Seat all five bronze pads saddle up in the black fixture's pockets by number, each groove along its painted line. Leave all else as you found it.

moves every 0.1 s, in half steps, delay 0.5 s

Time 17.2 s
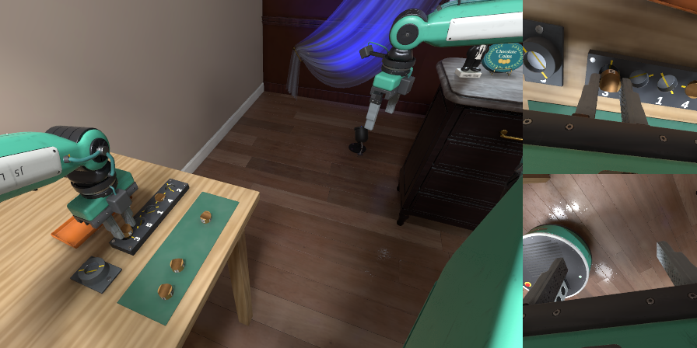C542 R582593407501600500571500571110e662523361 L425617336500600500537500593025e419525250

L499502497
L499502497
L499502497
L501504498
L502506496
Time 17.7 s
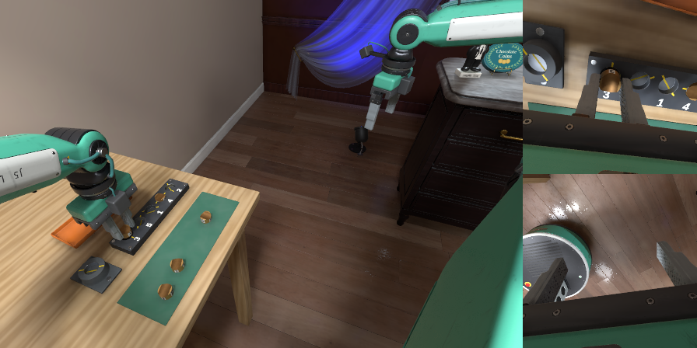C542 R582593407501600500571499571110e662523361 L424618336500600500537500593025e419526250

L501508498
L499510497
L501508498
hold
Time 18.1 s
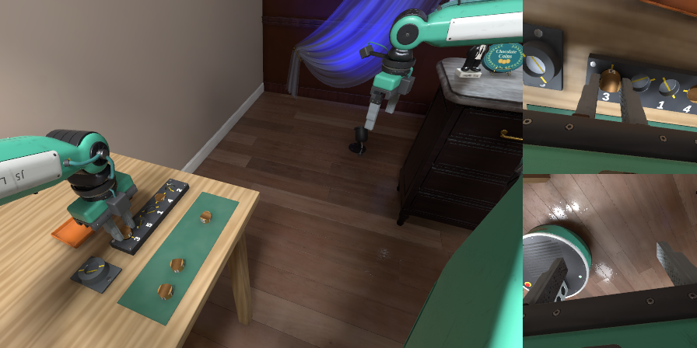C542 R582593407501600500571500571110e662523361 L424619336500600500537500593025e419526250

L501500498
hold
hold
hold
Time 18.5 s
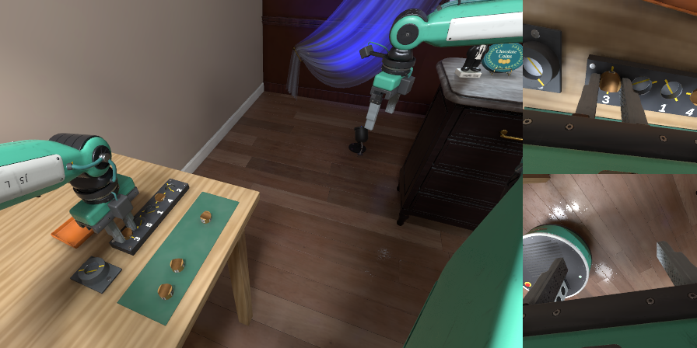C542 R582593407501600500571499571110e662523361 L424621336500600500537500593025e419527251

L499500497500500500517
hold
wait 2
L501498498
L501490498500502500500
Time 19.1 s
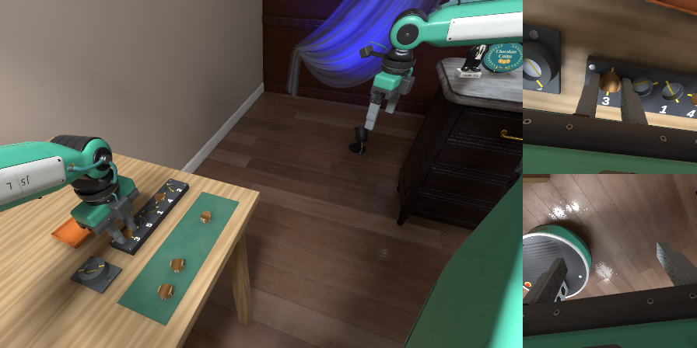C542 R582593407501600500571499571110e662523361 L424621336500600500537500593035e419527251

L502478496500508500500
L509470487500524500500
L518468476500540500500
L533474461500552500500
L547480448500560500500
L555490437500562500500
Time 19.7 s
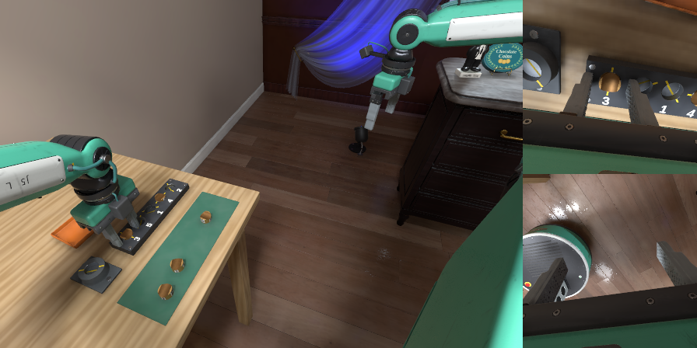C542 R582593407501600500571500571110e662523362 L425619336500600500539500592042e419527251

L560494433500562500500
L564498430498562499500e492490461
L562498429498562499500e494490465
L556502435499562497500e492496468
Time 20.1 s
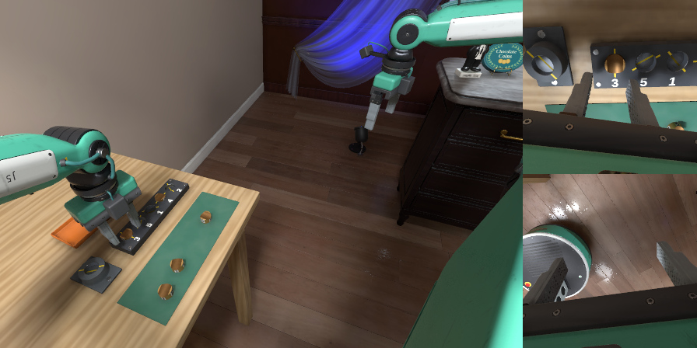C542 R582593407501600500571500571110e662523361 L431614329500600500569500573042e417523244

L552506442499560497500
L539512455500556500500
L526516469500550500500
L514516483498534499500
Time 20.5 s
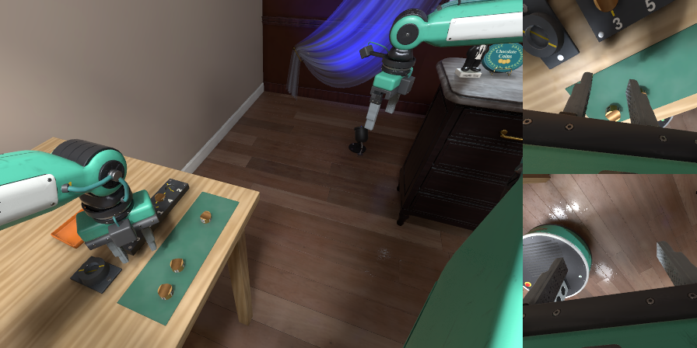C542 R582593407501600500571500571110e662523361 L444614315499600500594501535042e415521235

L508514490498516499500
L503508495500506500500
hold
hold
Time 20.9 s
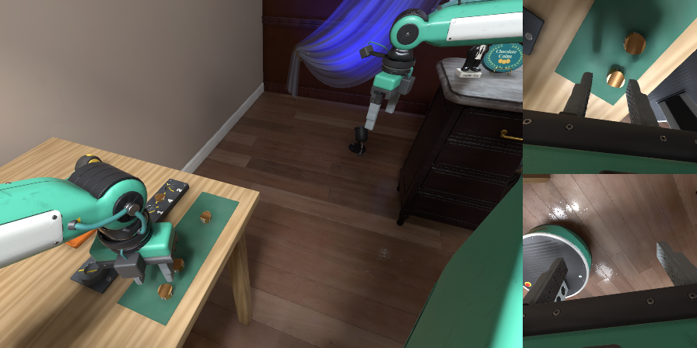C542 R582593407501600500571500571110e662523362 L452615306499600500600501498042e413522231

hold
L500506500
L499512502
L500518500500502500500
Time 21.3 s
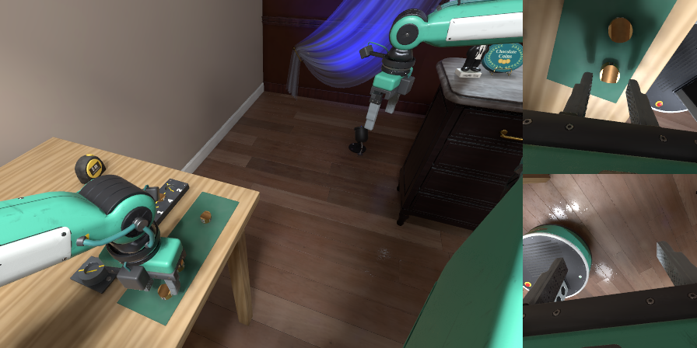C542 R582593407501600500571500571110e662523362 L454618304499600500599501486042e413524231

L500518500
L501514498
L501506498
hold
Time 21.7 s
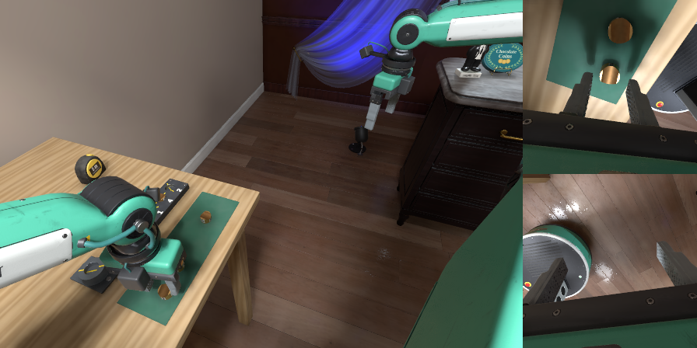C542 R582593407501600500571499571110e662523362 L454619305499600500599500486042e413524232

L499500497
hold
hold
L501498498501500498460
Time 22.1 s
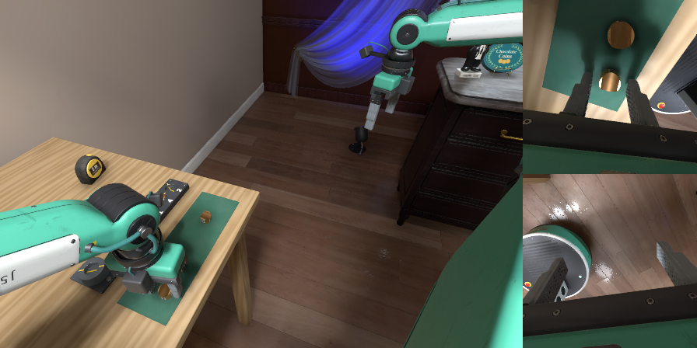C542 R582593407501600500571500571110e662523362 L454623305500600500599500485042e412526233

L501498498500500500460
L499498497500500500473
hold
L499496497
L501486498
L500474500500496500500
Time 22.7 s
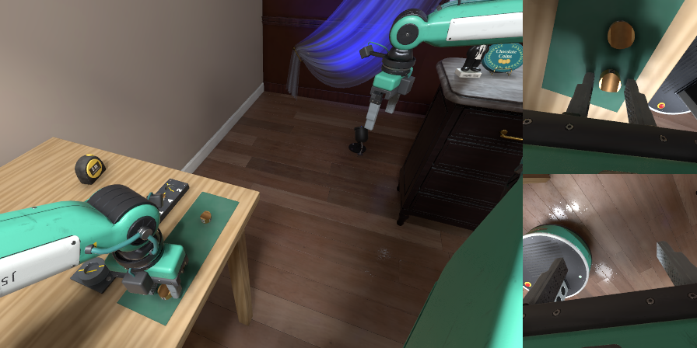C542 R582593407501600500571500571110e662523362 L454623305500600500599500485025e412526233

L498466512500488500500e509480505
L493464528500480500500
L490470552500476500500
L484478571502474501500
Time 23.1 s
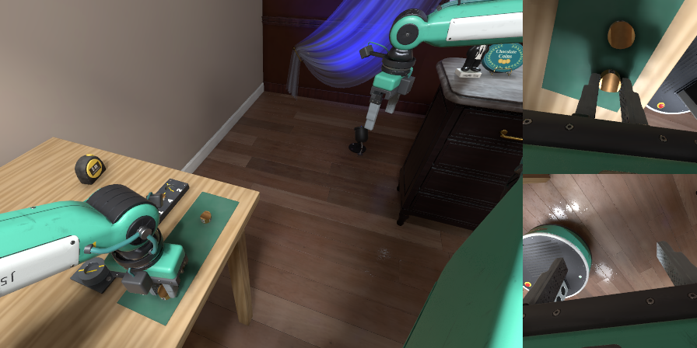C542 R582593407501600500571499571110e662523362 L454622305500600500599500485025e412526233

L479488587502472501500
L479494596502470501500
L480496599500470500500e528512577
L480498599502472501500e533514577
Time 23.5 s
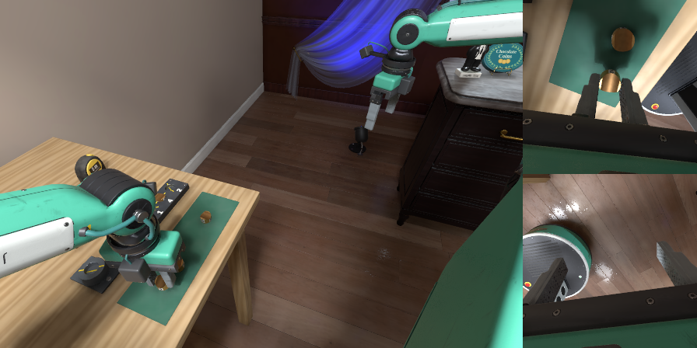C542 R582593407501600500571499571110e662523362 L452615311500600500600500497025e414522236

L479498600502472501500
L477498599502472501500
L477498599502472501500
L478500598502472501500
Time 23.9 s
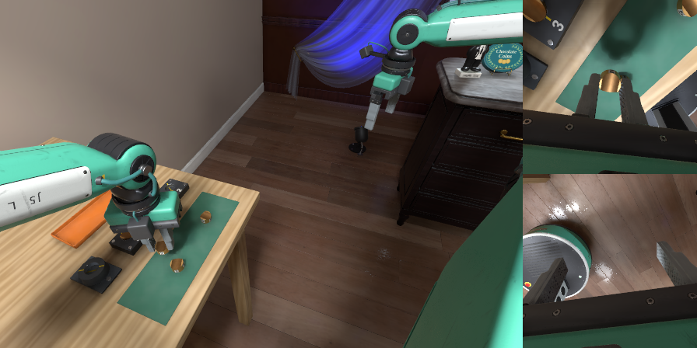C542 R582593407501600500571499571110e662523362 L448613331500600499598500519025e419524250

L482502591502472501500
L483502580502472501500
L485506560502474501500
L489510540501476503500
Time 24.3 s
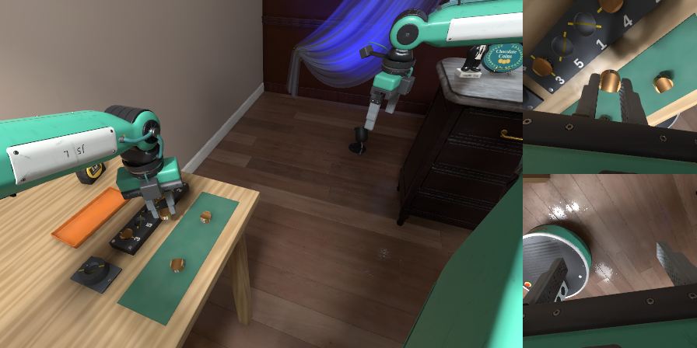C542 R582593407501600500571499571110e662523361 L444613350500600499593500536025e427530266

L494510519501484503500
L497508505502492501500
L498504499
hold
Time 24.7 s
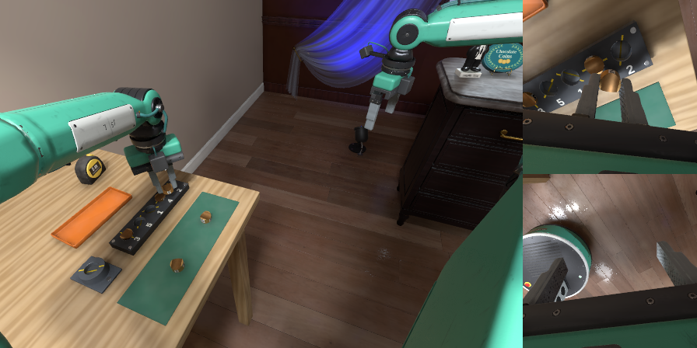C542 R582593407501600500571499571110e662523361 L440614369501600499584500554025e436537279

hold
hold
L501502498
L499504497
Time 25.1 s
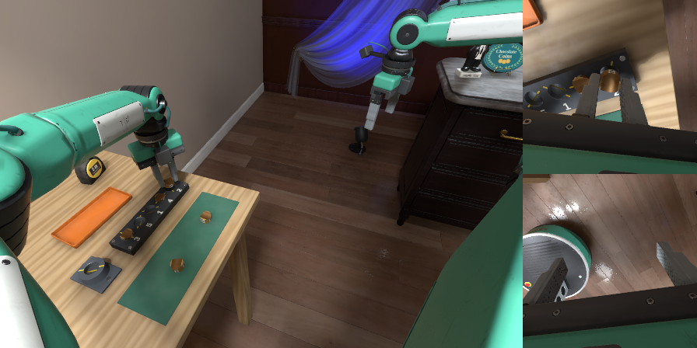C542 R582593407501600500571499571110e662523361 L439617373500600500578500563025e438539282

L499506497
L500504496
L502506496
L499506497
L499506497
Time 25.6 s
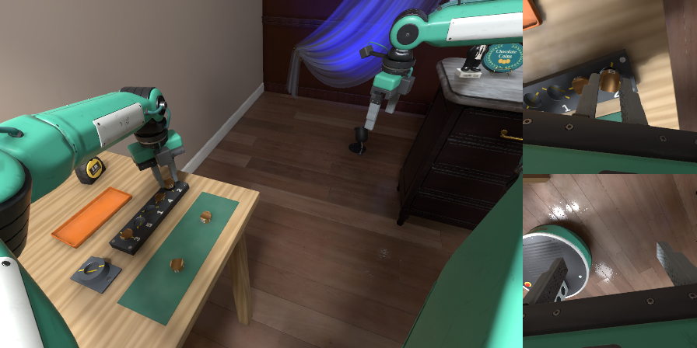C542 R582593407501600500571500571110e662523361 L439617373500600500578500562025e438540282

L501510498
L501512498
L501508498
hold
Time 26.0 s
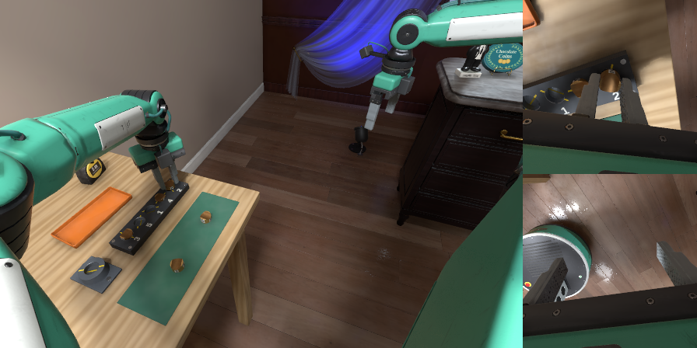C542 R582593407501600500571500571110e662523361 L439619373500600500578500562025e438541282

hold
hold
L501498498500500500510
L501498498500500500505
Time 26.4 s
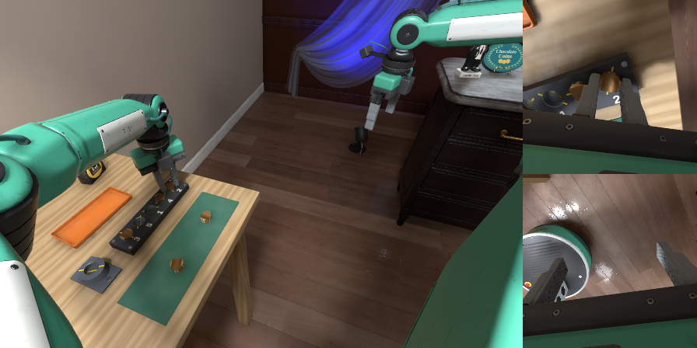C542 R582593407501600500571499571110e662523361 L439621373500600500578500562025e438542283

hold
hold
L499492497
L499484497500498500500
L505474491502494501500
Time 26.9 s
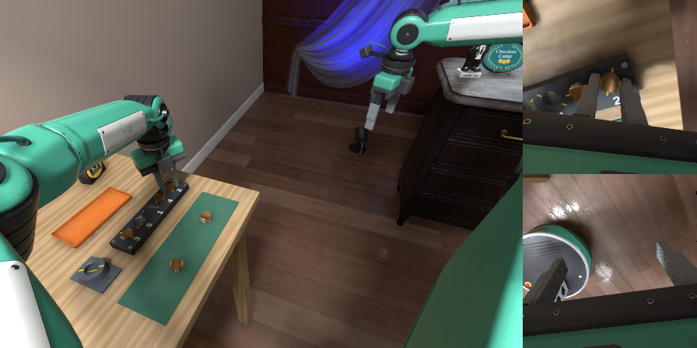C542 R582593407501600500571499571110e662523361 L439621373500600500578500563034e438542283

L517468482502488501500
L532470467500482500500
L548478454500478500500e492452477
L561486443500476500500
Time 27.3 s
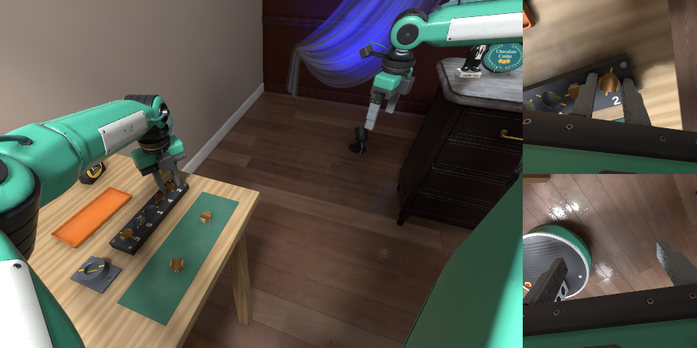C542 R582593407501600500571500571110e662523361 L439620373500600500578500563030e438541283

L571492434498476499500
L571498434499476497500
L566504438501478498500
L556508449500478500500
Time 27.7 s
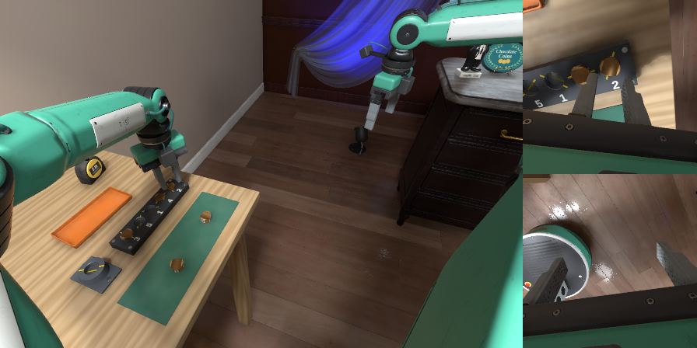C542 R582593407501600500571500571110e662523361 L444615369500600500571500570030e436533278

L542512461498480499500
L527516476498484499500
L511516488
L503510495500496500500
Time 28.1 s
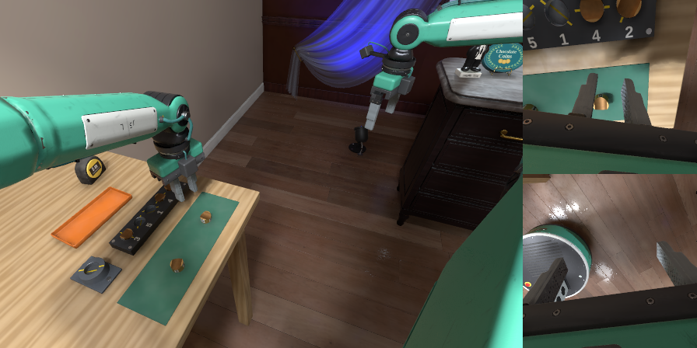C542 R582593407501600500571500571110e662523361 L460614355500600501556500583030e434523272

L499504497
hold
hold
hold
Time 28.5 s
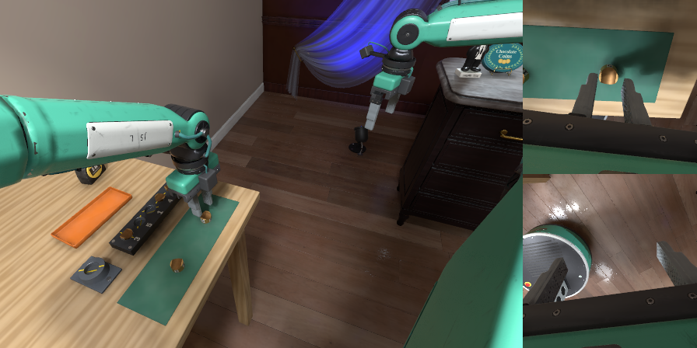C542 R582593407501600500571500571110e662523362 L466617349499600500547500588030e435521272

L501504498500498500512
L502512496
L500516496500498500500
L499516497
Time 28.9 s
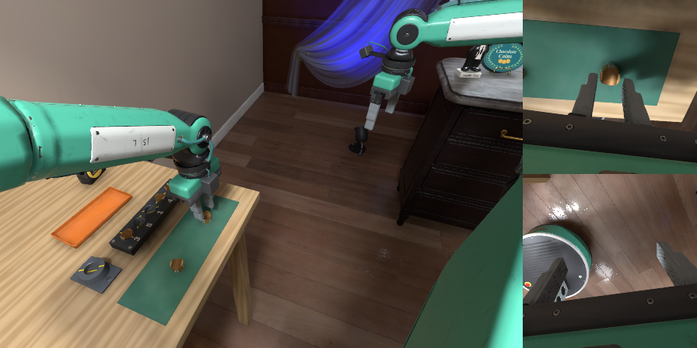C542 R582593407501600500571500571110e662523361 L466618349500600500546500589030e435522272

L499512497
L501508498
hold
hold
hold
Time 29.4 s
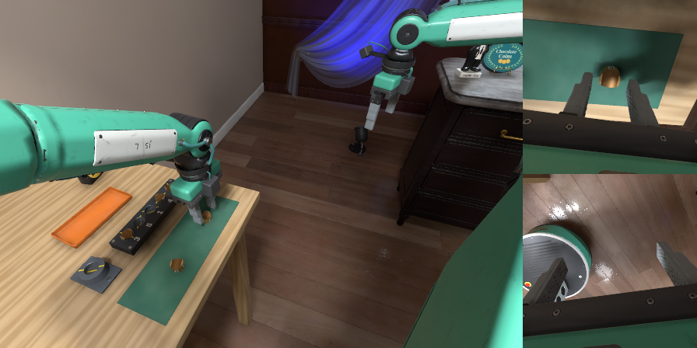C542 R582593407501600500571500571110e662523361 L466621349500600500545500590042e435523273

L500498496500500500460
L500498496500500500460
L499498497501498498467
hold
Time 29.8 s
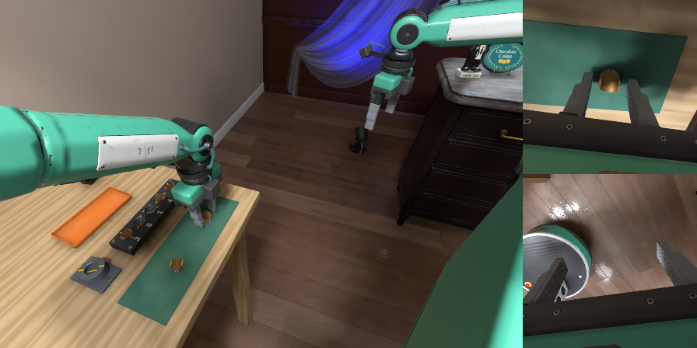C542 R582593407501600500571500571110e662523361 L466622349500600500545500590042e435524273

L499492497500502500500
L501480498
L492468498502514501500
L478462495500528500500
L455466491500542500500
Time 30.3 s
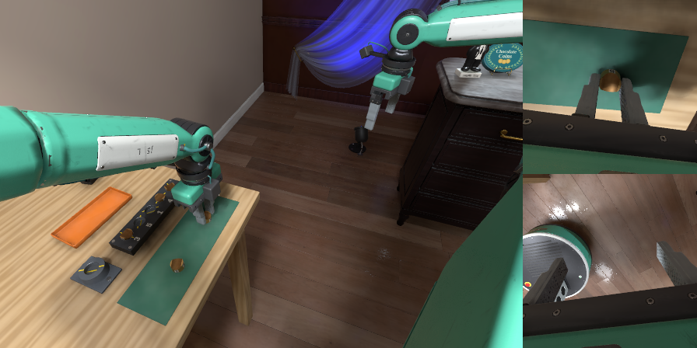C542 R582593407501600500571499571110e662523361 L466622349500600500544500590025e435524273

L432474490500550500500
L413484488500552500500
L399490488500552500500
L398496487500554500500e466524466
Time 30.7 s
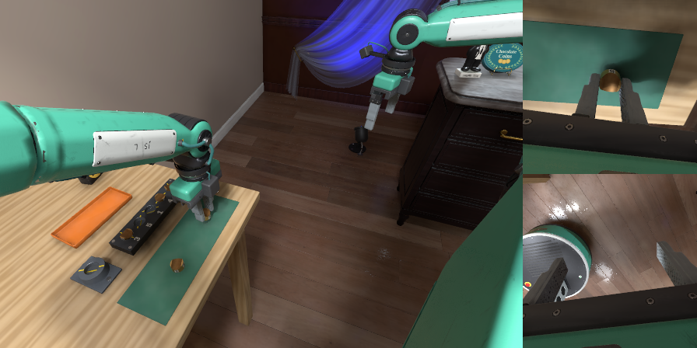C542 R582593407501600500571500571110e662523361 L464617349500600500553500585025e434522271

L407500487500554500500
L423506490500552500500
L445508492502548501500
L465510492502538501500
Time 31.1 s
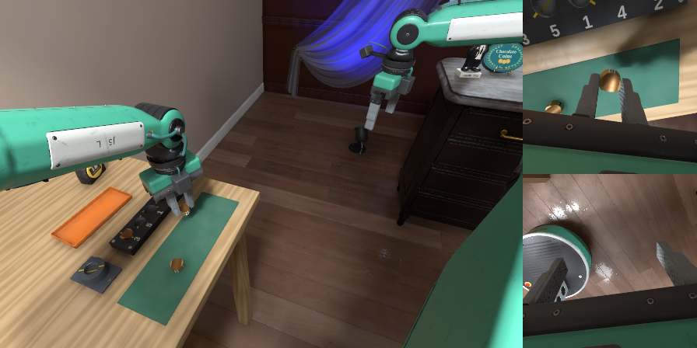C542 R582593407501600500571500571110e662523361 L449614347500600500577500563025e426526262

L484508496502522501500
L495506497500510500500
hold
hold
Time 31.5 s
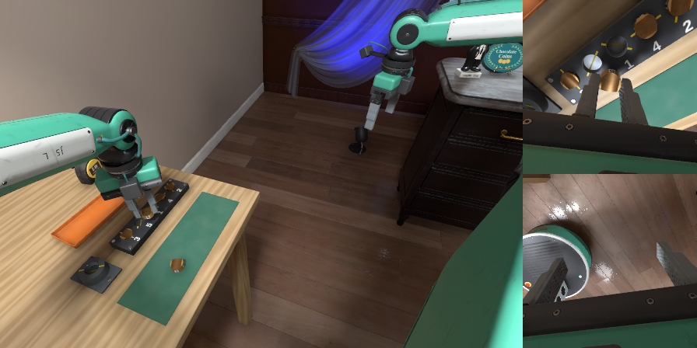C542 R582593407501600500571500571110e662523361 L431614345500600500596500529025e420531257

hold
L500502496
L500506496
L499508497
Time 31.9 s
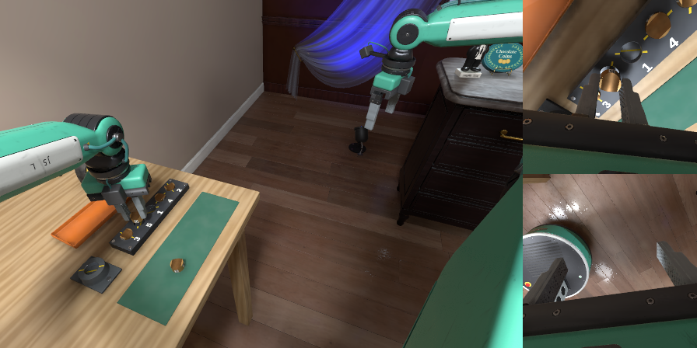C542 R582593407501600500571500571110e662523361 L428616345500600500599500515025e420533256

L499506497
L501506498
L501506498
L499506497
L499510497
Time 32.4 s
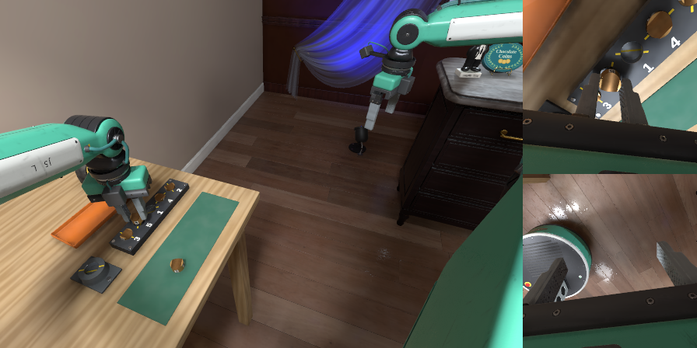C542 R582593407501600500571499571110e662523361 L428618345500600500599500515025e419534257

L499510497
L501506498
hold
hold
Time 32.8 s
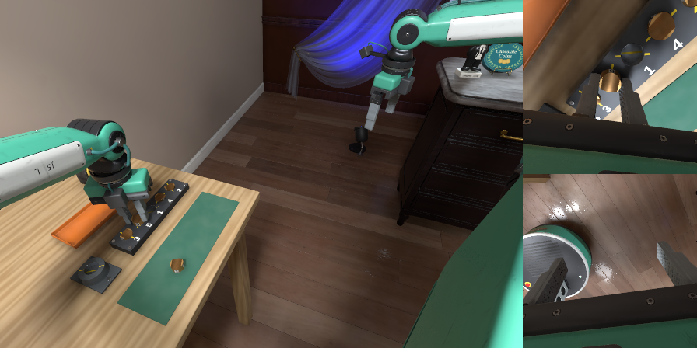C542 R582593407501600500571499571110e662523361 L428619345500600500599500515025e419534257

hold
L499500497500500500517
hold
hold
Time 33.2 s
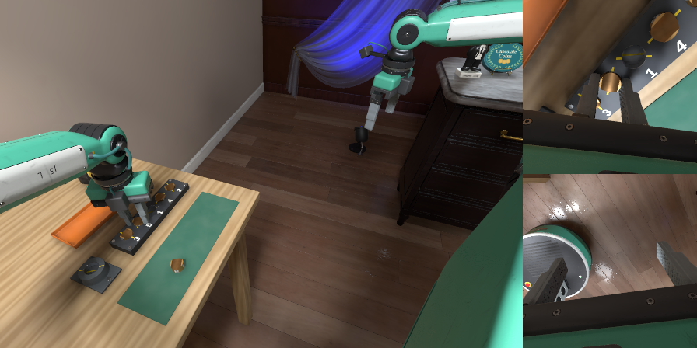C542 R582593407501600500571499571110e662523361 L428621345500600500599500515025e419535257

hold
L501494498
L501484498
L507472492
L518468480500504500500
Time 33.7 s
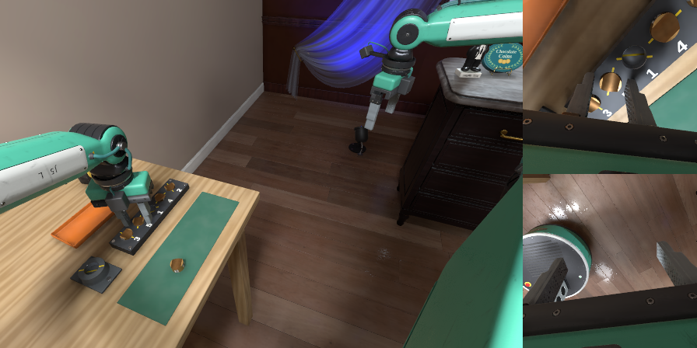C542 R582593407501600500571500571110e662523361 L428621345500600500599500515041e419535257

L534470464500506500500
L550476450500506500500e496468470
L563484436500506500500e494466465
L574492429500506500500e494470465
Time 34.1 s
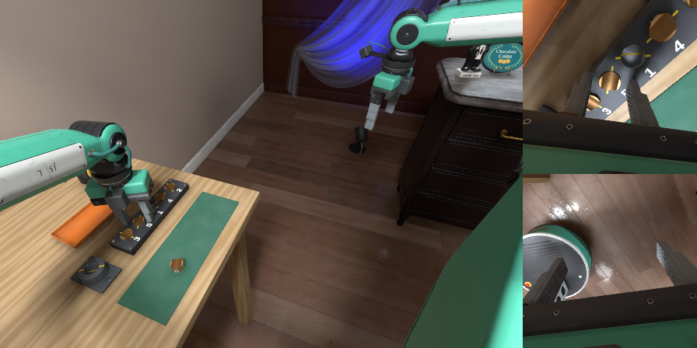C542 R582593407501600500571500571110e662523361 L428618344500600500599500515042e419534257

L575498427500506500500e494476469
L570504431e496482475
L557508442499504497500e499490486
L542514457499506497500e498500492
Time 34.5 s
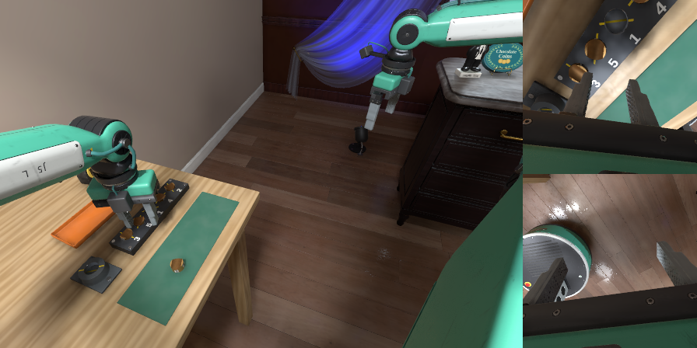C542 R582593407501600500571500571110e662523361 L438614335500600500599500511042e418527250

L526516473
L512516486500502500500
L504512493
hold
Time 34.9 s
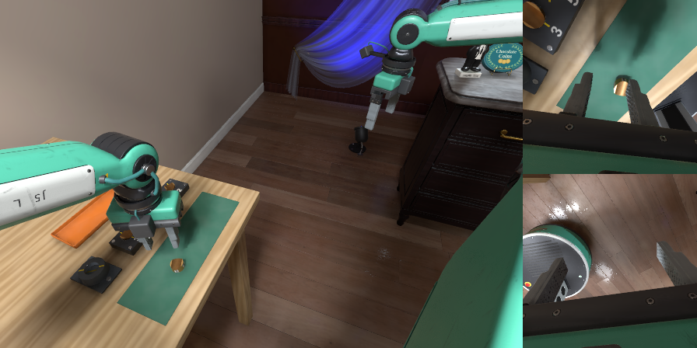C542 R582593407501600500571500571110e662523362 L453614322499600500600501507042e417522244

hold
hold
L500504500
L500512500500498500500
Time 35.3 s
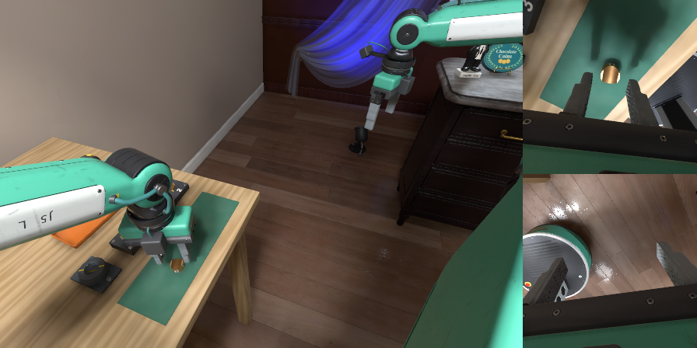C542 R582593407501600500571500571110e662523362 L456618318500600500600500505042e417523244

L500518500
L499518497
L499512497
L501508498
L501502498
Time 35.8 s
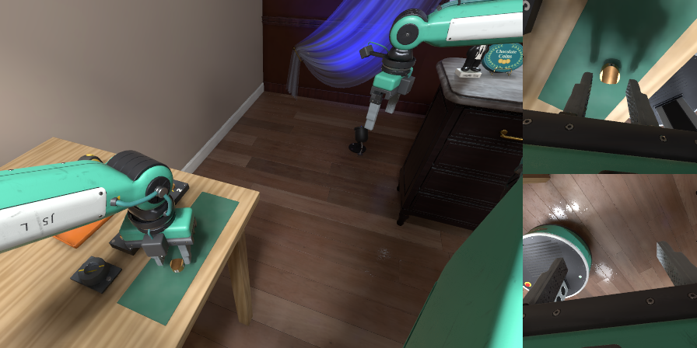C542 R582593407501600500571499571110e662523361 L456619318500600500600500505042e417524244

hold
hold
L499498497500500500460
L499498497500500500460
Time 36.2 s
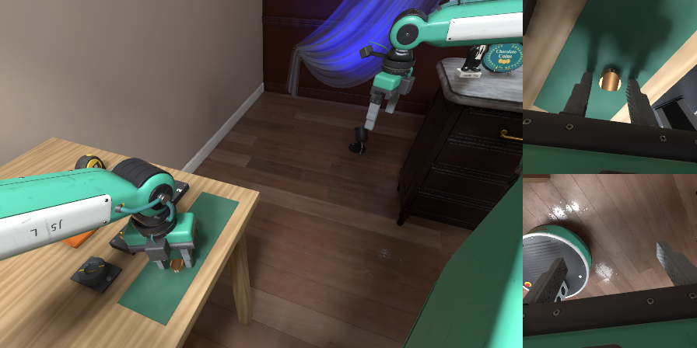C542 R582593407501600500571499571110e662523361 L456622319500600500600500506042e417526245

L501500498500500500460
hold
L501492498
L501482498500502500500
